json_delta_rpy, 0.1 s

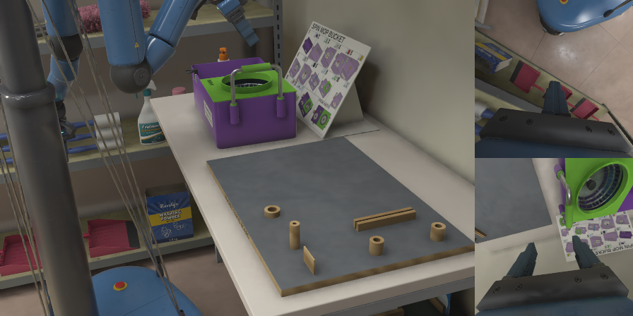R 410 -235 1147, 49 -17 -86, 40 92 5, 70. L 71 430 672, 0 0 -100, -100 -3 0, 0. Base. Camera -482 -1401 1487, 52 74 -43, 80 -60 -6

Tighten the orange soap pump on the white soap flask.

{"base": {"forward": 13.4, "left": 6.5, "turn_left": 0.1}}
